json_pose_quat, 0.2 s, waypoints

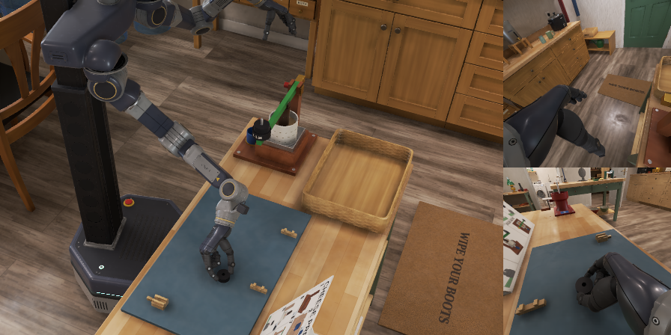R 486 -549 28, 40 -50 -77, -78 -63 0, 18, tips 15 23 124, 16 69 125, 6 44 71, -10 40 63, -21 39 57. L 524 348 292, 18 -27 -95, -82 -57 1, 96, tips 15 12 123, 21 -106 124, 4 -106 125, -13 -107 122, -28 -104 102. Base. Camera 695 -1633 1450, -9 73 -68, 99 15 3
{"right": {"position": [0.486, -0.549, 0.028], "rotation": [0.147, 0.848, -0.406, 0.307], "gripper": 0.018, "thumb": [0.015, 0.023, 0.124], "index": [0.016, 0.069, 0.125], "middle": [0.006, 0.044, 0.071], "ring": [-0.010, 0.040, 0.063], "little": [-0.021, 0.039, 0.057]}, "left": {"position": [0.524, 0.348, 0.292], "rotation": [0.081, 0.874, -0.458, 0.143], "gripper": 0.096, "thumb": [0.015, 0.012, 0.123], "index": [0.021, -0.106, 0.124], "middle": [0.004, -0.106, 0.125], "ring": [-0.013, -0.107, 0.122], "little": [-0.028, -0.104, 0.102]}, "base": [0.000, 0.000, 0.000]}

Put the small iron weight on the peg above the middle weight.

{"right": {"position": [0.486, -0.549, 0.030], "rotation": [0.146, 0.850, -0.402, 0.308], "gripper": 0.004, "thumb": [0.017, 0.042, 0.120], "index": [0.018, 0.050, 0.119], "middle": [0.006, 0.044, 0.066], "ring": [-0.010, 0.040, 0.060], "little": [-0.021, 0.040, 0.054]}}
